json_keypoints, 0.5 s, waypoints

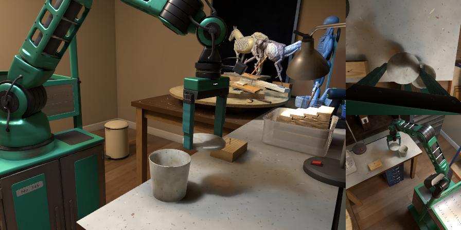R 840 155 907, 0 0 -100, -17 -99 0, 113. Camera 1142 -395 1136, -58 77 -26, 80 60 3
{"arm": {"points": [839.4, 154.5, 1026.5, 850.9, 220.3, 906.6, 828.2, 88.9, 906.4]}}

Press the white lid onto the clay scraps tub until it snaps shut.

{"arm": {"points": [826.9, 67.9, 1027.8, 837.3, 128.8, 907.9, 816.1, 7.2, 907.7]}}
